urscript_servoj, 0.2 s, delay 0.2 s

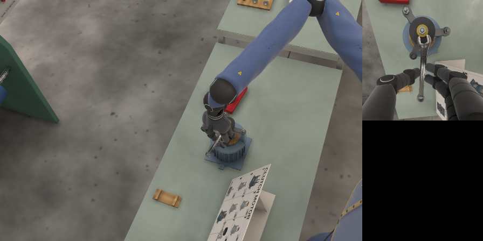R joints 121 19 -113 107 -70 25 -4, 703 4 245, -1 -1 -100, -100 -1 1, 8, tips 0 -16 176, 15 15 178, -15 15 178. Torso joints 625. Base. Camera 239 701 1700, 37 -40 -84, -83 -54 -11
servoj([2.1133, 0.3263, -1.9719, 1.8692, -1.2225, 0.4279, -0.0724])
rq_move(241)
set_thumb([0.000, -0.016, 0.176])
set_index([0.015, 0.015, 0.178])
set_middle([-0.015, 0.015, 0.178])
set_torso([0.625])
set_base([0.000, 0.000, 0.0000])

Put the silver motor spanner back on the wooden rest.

servoj([2.1333, 0.2898, -1.9642, 1.8311, -1.2202, 0.4602, -0.1790])
rq_move(255)
set_thumb([0.000, -0.004, 0.172])
set_index([0.015, 0.003, 0.173])
set_middle([-0.015, 0.004, 0.174])
set_torso([0.626])
set_base([0.000, 0.000, 0.0003])
